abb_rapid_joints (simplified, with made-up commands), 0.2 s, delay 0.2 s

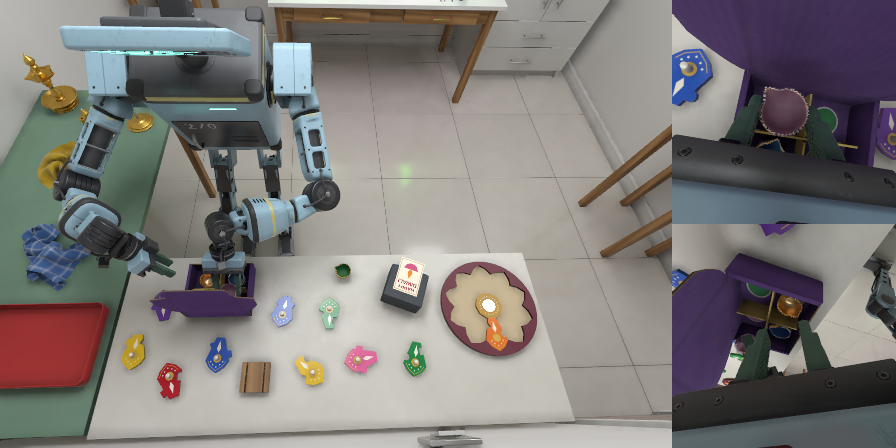R joints 76 29 -45 97 73 -93 -69, 530 -117 158, 5 43 -90, -86 -44 -26, 34. L joints 78 16 -68 96 24 -88 -114, 583 44 99, 59 -1 -81, -1 -100 1, 49. Torso joints 440. Base. Camera 907 320 1096, -48 4 -88, 3 100 3
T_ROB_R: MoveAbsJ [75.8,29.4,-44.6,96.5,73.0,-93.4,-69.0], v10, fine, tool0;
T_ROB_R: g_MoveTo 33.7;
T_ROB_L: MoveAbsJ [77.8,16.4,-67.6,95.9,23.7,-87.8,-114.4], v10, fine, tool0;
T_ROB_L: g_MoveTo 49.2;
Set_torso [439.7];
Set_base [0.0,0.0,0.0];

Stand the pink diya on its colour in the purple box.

T_ROB_L: MoveAbsJ [74.6,15.9,-69.9,89.0,20.5,-79.6,-114.4], v200, fine, tool0;
T_ROB_L: g_MoveTo 40.2;
Set_base [-0.1,0.2,0.0];
